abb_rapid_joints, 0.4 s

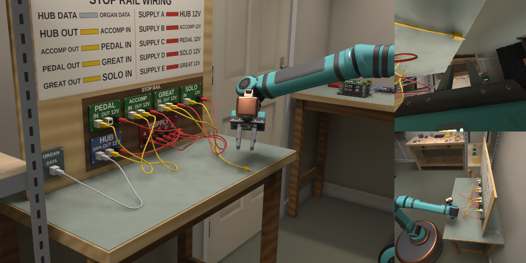R joints 42 -2 112 45 94 -120, 525 -210 947, 25 73 -64, -95 32 0, 32. Base. Camera 869 1135 1374, -13 -95 -27, -99 14 1
MoveAbsJ [42.3,-2.4,112.3,44.9,94.0,-120.3], vmax, fine, tool0;
g_MoveTo 31.8;
Set_base [0.0,0.0,0.0];

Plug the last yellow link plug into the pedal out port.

MoveAbsJ [42.2,-1.3,114.2,44.0,92.9,-123.8], vmax, fine, tool0;
Set_base [-0.1,0.0,0.0];
